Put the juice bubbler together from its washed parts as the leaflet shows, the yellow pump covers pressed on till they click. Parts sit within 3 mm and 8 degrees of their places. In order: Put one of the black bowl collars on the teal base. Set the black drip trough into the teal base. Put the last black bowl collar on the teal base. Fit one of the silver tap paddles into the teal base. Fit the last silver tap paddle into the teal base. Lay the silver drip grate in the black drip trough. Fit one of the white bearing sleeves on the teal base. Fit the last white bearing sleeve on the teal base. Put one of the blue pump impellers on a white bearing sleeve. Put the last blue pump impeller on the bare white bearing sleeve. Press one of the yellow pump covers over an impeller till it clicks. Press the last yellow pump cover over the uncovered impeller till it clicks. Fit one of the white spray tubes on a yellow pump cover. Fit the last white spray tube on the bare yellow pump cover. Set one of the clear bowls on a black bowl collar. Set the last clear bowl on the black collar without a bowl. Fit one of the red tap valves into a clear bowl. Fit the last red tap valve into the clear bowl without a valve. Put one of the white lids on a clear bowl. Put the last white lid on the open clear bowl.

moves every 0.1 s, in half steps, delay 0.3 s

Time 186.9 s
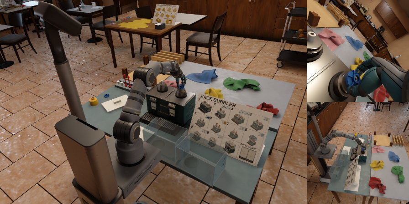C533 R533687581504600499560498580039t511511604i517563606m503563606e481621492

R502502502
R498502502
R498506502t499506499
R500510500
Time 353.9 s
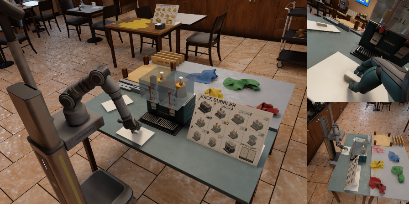C533 R453742535473594521560500580026t512520605i517559606m503559605e423627514

Rt500506500i500493500m500495500
Ri500493500m500495500
Rt500505500i500492499m500494500
Rt500501500i500498499m500494500
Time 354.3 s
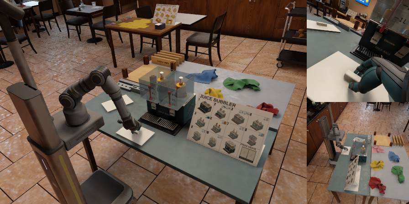C533 R453742535473594521560500580021t512523605i517555606m503557606e423628514

Rt500500499m500494500
Rt501504499i500496499m500499499
Rt501510498i500493499
Rt501514496i500491498m500499498
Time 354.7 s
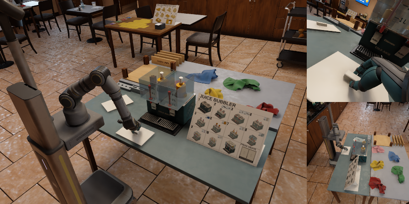C533 R453742535473594521560500580016t512524605i518552606m503551606e423627514

Rt501514496m500497498
hold
Ri499491497
hold
hold
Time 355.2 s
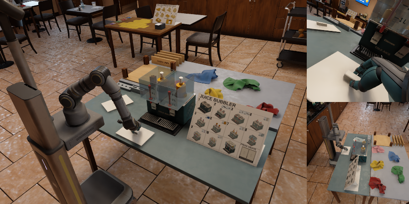C533 R453742535473594521560500580014t513525605i518551606m503552605e423627514

R502482502
R502462502500502500500
R500428500500512500500
R500402500500522500500
R500380498500532500500
R500370500500536500500
R498364500500538500500
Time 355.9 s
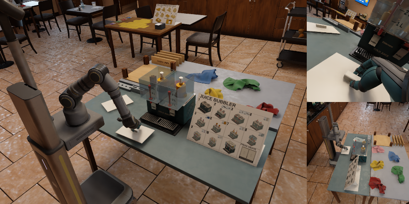C533 R454735535474594521562500578014t512525605i518551606m503552605e417620516

R498362500500538502500
R498362502502538502500
R500362500502538502500
R502362502502538500500
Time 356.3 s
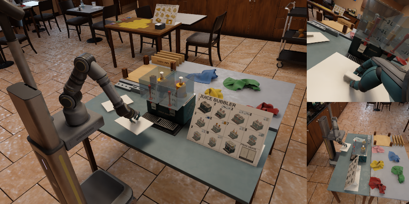C533 R454713535479594526578499563014t512525605i518551606m503552605e398605520

R504362502500538500500
R509364505500538500500
R519364508500538500500
R534370516500540500500
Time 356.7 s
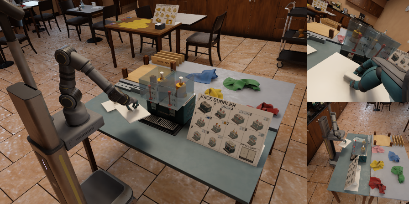C533 R454689535486594531590499544014t512525604i518551606m503552605e375599524

R550376524500540500500
R571390532500540502500
R588406538502540500500
R606422540502540500500
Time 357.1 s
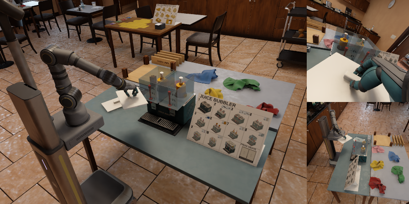C533 R457667537493594533597499523014t512525604i518551606m503552605e362600526

R614434541502540498500t503512497
R620442540500540500500
R622450540500538498500
R626456539500540498500
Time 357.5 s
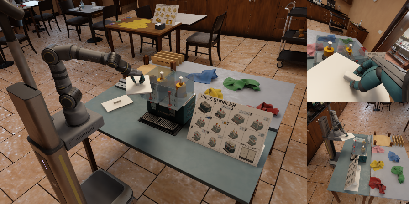C533 R472651543500594533600500500014t512525604i518551606m503552605e370599527

R627462537500540498500
R631474537500540498500
R629490537500540498500
R617522534500540498500
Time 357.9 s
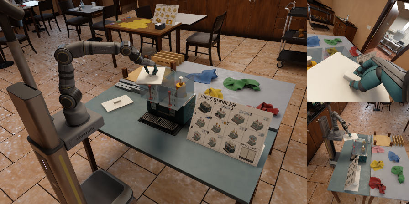C533 R493642550508594532597500477014t513525605i518551606m503552605e388602526

R597552529500538498500
R564568520500532498500
R537568512498524500500
R516556504498516500500
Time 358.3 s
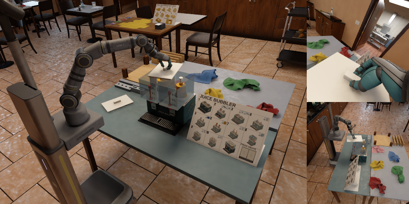C533 R514641555515594530589500455014t513525605i518551606m503552605e409612532

R506542503500510500500
R502526502
R500516500
Rm500498500
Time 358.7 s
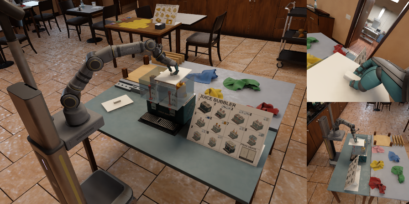C533 R521652557519594527582500443014t513525605i518551606m503552605e414616536

R498504500
hold
hold
hold
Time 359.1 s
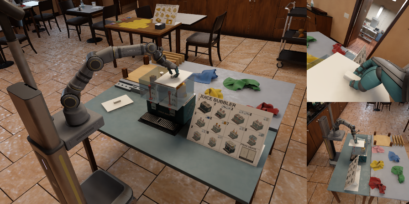C533 R521655558520594528582500442014t513525605i518551606m503552605e413616536

hold
hold
hold
hold
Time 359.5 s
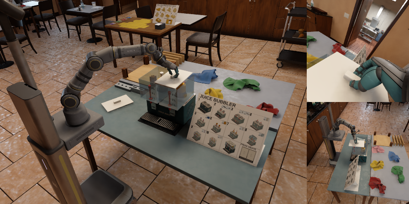C533 R521655558520594528582500442014t513525605i518551606m503552606e413616536

R505502513498502502500
R511508525498502504500
R519516542497502506500
R522520551499502506500
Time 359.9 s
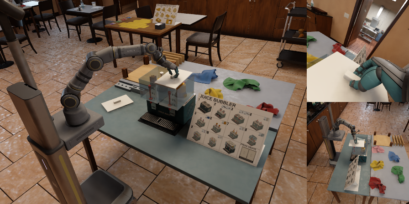C533 R521655558520594528582500442014t513525605i518551606m503552606e414616536

R519520546499502506500
R514520538499502506500
R508518521
R505516511
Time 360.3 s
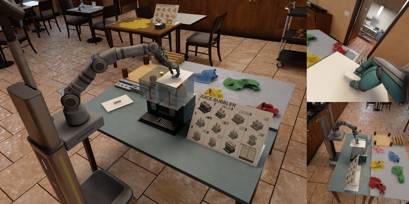C533 R524657564517595526581502441014t513525605i518551606m503552606e420624541

R504508502t501512496
R504504500
R506500501500500498500
R506502501
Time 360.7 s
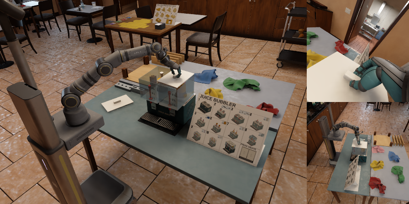C533 R525661568515596526580503440014t513525605i518551606m503552606e423629543

R504502500501500494500i499490497m501497499
R500504500499500492500
R498506500499500492500
R496508500499500492500
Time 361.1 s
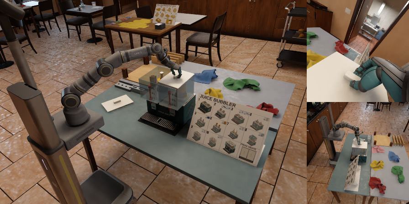C533 R526661568516595526580503440014t512525604i518551606m503552606e423629543

R496506502
R496504502501500494500t501509498i500493498m500498499
Rt500503499i500498499m500499499
R498502500t500499500i500501500m500501500
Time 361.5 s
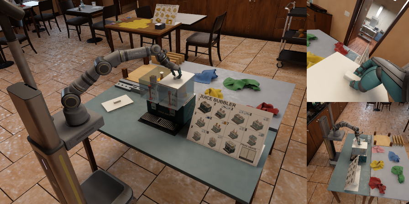C533 R526663568520595525580499440014t512525604i517551606m504552606e420625543

Rt500499500i500501500m500502500
Rt500498500i500502500m500502500
Rt500498500i500502500m500503500
Rt500495500i500507499m500505500
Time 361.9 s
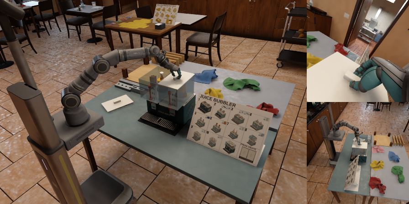C533 R526663568522594526580497440016t512524605i517552606m504553605e419624543

Rt501497500
Rt501499500i500504499
hold
hold
hold
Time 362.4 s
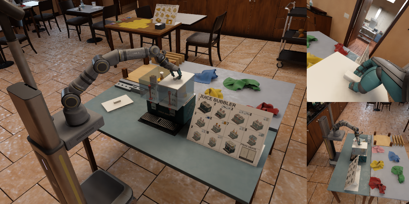C533 R525663568522594525580497440026t512520605i517558605m504558606e419624543

R500482500
R494464503
R472448519498502502500e484484500
R443446538498506502500
R413456556498508502500
R394474566498510504500
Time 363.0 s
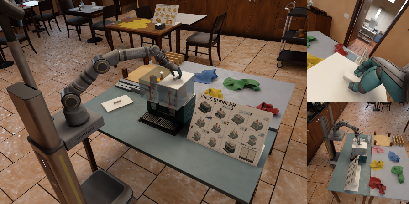C533 R525660569522594525580497440025t513520605i517558605m504559606e418623543

R385490569498510504500
R383502571498510504500
R383508573498508504500
R383512573498508504500
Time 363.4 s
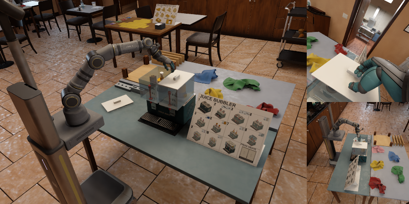C533 R511653578522595523577497437025t513521605i517558605m504559606e407614545

R383514573497508506500
R383518573495510505500
R385528571495510505500
R387540569497510506500
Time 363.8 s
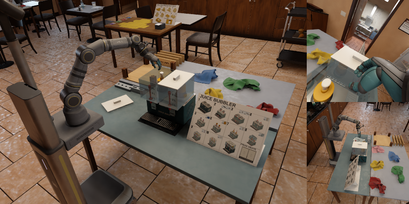C533 R491655590522595521574498433025t513521605i517558605m504559606e397609547

R396556566498510504500
R402570561498510504500e491508525
R413588554498508504500
R424602548497508506500
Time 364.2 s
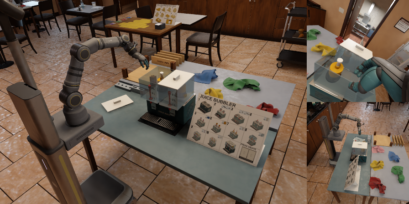C533 R471660602521596518570498429025t513521605i517558605m504559606e391607550

R435612541497508506500
R444618536497510506500
R450618530498510504500
R455614527500508504500
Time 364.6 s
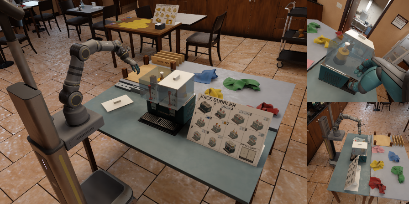C533 R456675611520597516567498425025t513521605i517558605m504559606e391610556

R463596522500506502500
R472576517500506502500
R481552512500504502500
R487536509
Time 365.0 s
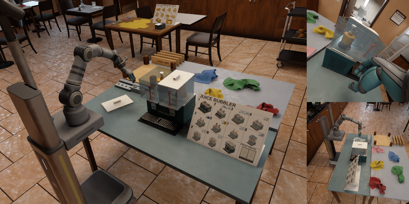C533 R447695616518597513562499422025t513521605i517558605m504559606e392617565

R493522505
R496514504
hold
hold
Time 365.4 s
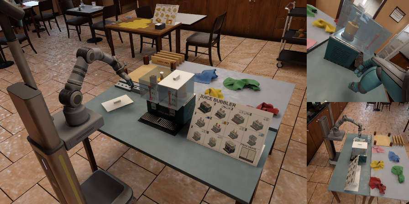C533 R444704618518598512561499420025t513521605i517558605m504559606e393620569

hold
hold
hold
R502500498
R502500496
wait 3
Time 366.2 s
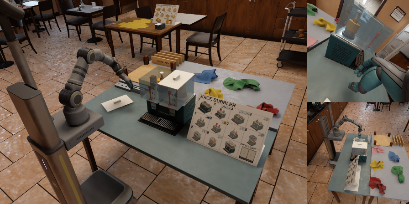C533 R443706619518598513561499420025t513521605i517558605m504559606e393621569

B499500500
B492499500
B481499500
B476498500
B482499500
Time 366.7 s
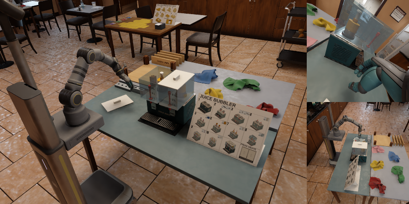C533 R443706618518598512561499420025t513521605i517558605m504559606e392621568

hold
hold
hold
hold
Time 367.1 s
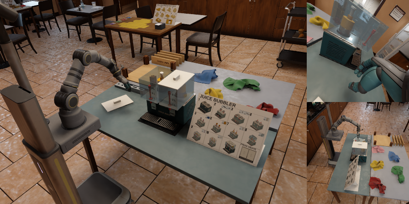C533 R439705611518598513561499420025t513521605i517558605m504559606e388621562

hold
hold
R500502500
R491510505
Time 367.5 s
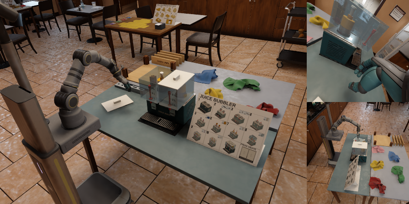C533 R439706612518598513561499420025t513521605i517558605m504559606e388621562

R478522514500502502500
R457540527500504502500
R441558537500506502500
R426572546498508502500
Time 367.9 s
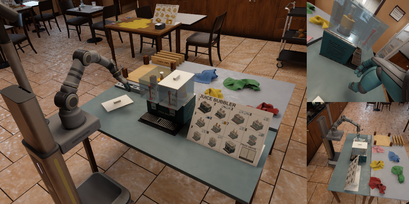C533 R438707613517598513561499420025t513521605i517558605m504559606e388621563

R420580549498508504500
R418582549498508504500
R424580548500508504500
R437568539
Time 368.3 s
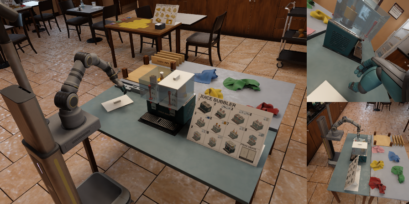C533 R426718620517598511557499418025t513521605i517558605m504559606e386630571

R452554529502506502500
R468538518
R481526512500502502500
R489516507
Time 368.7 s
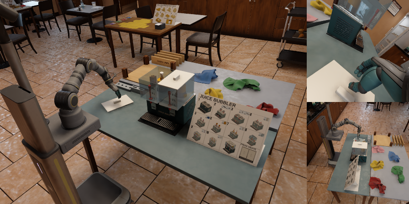C533 R414731627516598509554499416025t513521605i517558605m504559606e382642579

R494512503
hold
hold
hold
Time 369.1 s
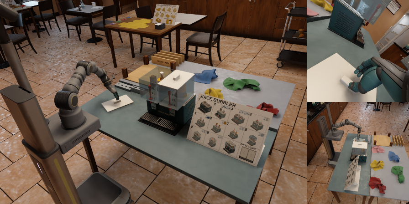C533 R411734629515598509553500415025t513521605i517558605m504559606e381646580

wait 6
R502514500502502500500
R502526500
R502534500
R502530500
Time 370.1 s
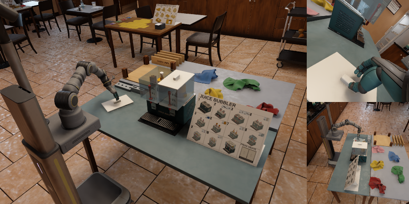C533 R411735629515598509553500415025t513521605i517558605m504559606e381646581

R500524500
R500516500
hold
hold
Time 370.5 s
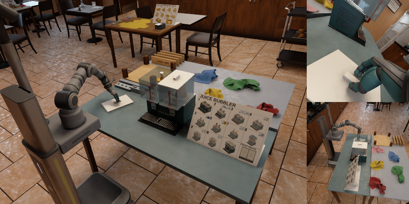C533 R411740629515598509552500415025t513521605i517558605m504559606e381650582

hold
Rt500506500i500496500m499494500
hold
Rt500506500i500496500
Rt500505500i500496500m500494500
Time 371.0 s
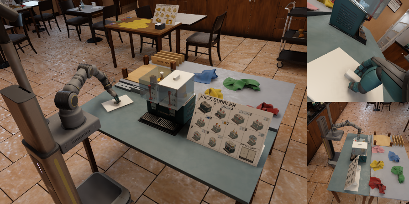C533 R411742629515598510552500415025t513521605i517558605m504559606e381651582

Rt500500499i500496500m500499499
Ri500495500
Rt500505498i500499499m500497498
Rt501511498i500498499m500496499
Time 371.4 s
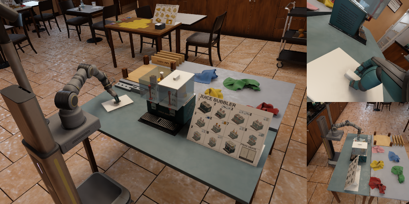C533 R411742629515598510552500415015t513525605i517553605m503553606e381651582

Rt501515497i500496498m501495499
Rt501513497
Ri500494498m501494498
R502500498
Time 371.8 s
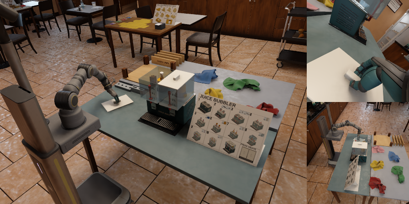C533 R411742629515598510552500415014t513526605i517553605m503553606e381651582

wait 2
R502484498
R504464496e509474491
R515434492500498500500
R524410485500494500500
R535390478500492500500
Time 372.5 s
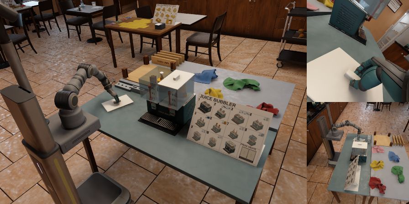C533 R411740629515598510552500415013t513527605i518553605m504553606e381649581

R539378474500490500500
R541374473500490500500
R541372475500490500500
R541372475500490500500
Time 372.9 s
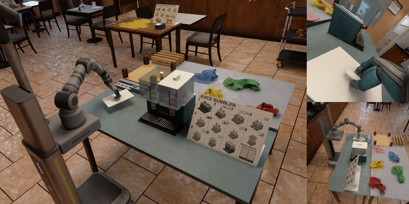C533 R416723626515598511556501417013t513527605i518553605m504553606e383636576

R543372473498490500500
R543374473498490500500e506442444
R546374471498490500500
R550376470500490500500
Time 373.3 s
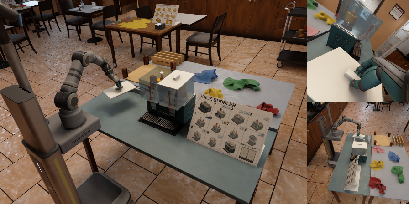C533 R423702622514598512561501421013t513527605i518553605m504553606e383622566

R556380464500490500500
R565388459500490500500
R574396454500490500500
R582408449500490500500
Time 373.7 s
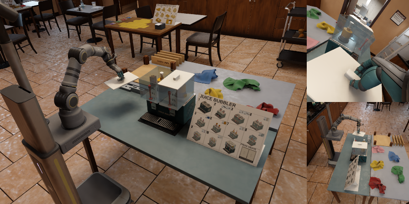C533 R431681617513598512566501424013t513527605i518553605m504553606e384614557

R591418444500488500500
R598432439500488500500
R604440434500488500500
R607450432500490500500
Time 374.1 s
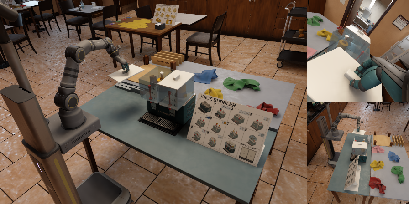C533 R444664609512598513570501429013t513527605i518553605m504553606e385609549

R609452432500490500500
R611458432500490500500
R611462432500490500500
R609472432500490498500t501511497i500495499m500493497
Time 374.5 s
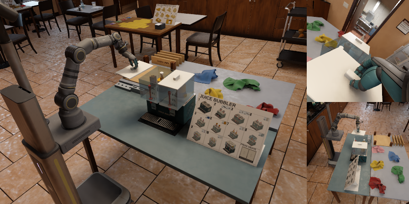C533 R462655598511598514575501433013t513527605i518553605m504553606e388608544

R600484435500490498500
R583500447500492498500
R563514461500494500500
R541520477500496500500
